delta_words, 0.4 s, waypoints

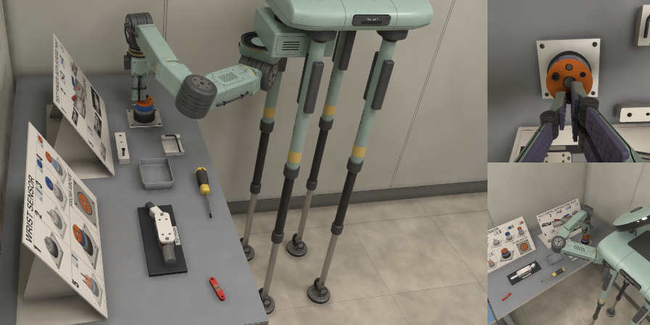R -236 976 1662, 0 100 0, 22 0 -98, 5. Base. Camera 1075, 7 59 81, 99 -11 0

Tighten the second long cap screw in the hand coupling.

R right 2 down 1 cw 55 open 1 B500500500
